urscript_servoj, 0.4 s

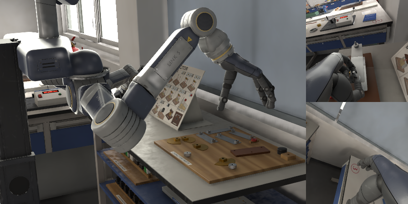R joints 90 91 -48 93 82 -96 14, 396 -495 358, 0 0 -100, 97 -26 0, 96, tips 15 -12 123, 21 106 124, 4 106 125, -13 107 122, -28 104 102. L joints 54 62 -40 40 -4 -70 94, 526 706 91, 35 19 -92, 35 -93 -6, 5, tips 18 -33 104, 19 -62 104, 6 -45 62, -10 -43 56, -22 -41 51. Torso joints 616. Base. Camera -240 -1439 651, 37 90 -24, 92 -39 -5
servoj([1.5721, 1.5847, -0.8362, 1.6245, 1.4273, -1.6835, 0.2515]) # right
rq_move(0) # right
set_thumb([0.015, -0.012, 0.123]) # right
set_index([0.021, 0.106, 0.124]) # right
set_middle([0.004, 0.106, 0.125]) # right
set_ring([-0.013, 0.107, 0.122]) # right
set_little([-0.028, 0.104, 0.102]) # right
servoj([0.9456, 1.0797, -0.6916, 0.7051, -0.0724, -1.2165, 1.6378]) # left
rq_move(241) # left
set_thumb([0.018, -0.033, 0.104]) # left
set_index([0.019, -0.062, 0.104]) # left
set_middle([0.006, -0.045, 0.062]) # left
set_ring([-0.010, -0.043, 0.056]) # left
set_little([-0.022, -0.041, 0.051]) # left
set_torso([0.616])
set_base([0.000, 0.000, 0.0000])

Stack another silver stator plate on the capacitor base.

servoj([1.5646, 1.5923, -0.8367, 1.6171, 1.4276, -1.6853, 0.2542]) # right
servoj([0.9354, 1.0777, -0.6810, 0.6704, -0.0495, -1.2203, 1.6280]) # left
rq_move(255) # left
set_thumb([0.018, -0.039, 0.104]) # left
set_index([0.020, -0.051, 0.104]) # left
set_middle([0.006, -0.044, 0.063]) # left
set_ring([-0.011, -0.042, 0.056]) # left
set_torso([0.615])
set_base([0.000, 0.000, -0.0002])
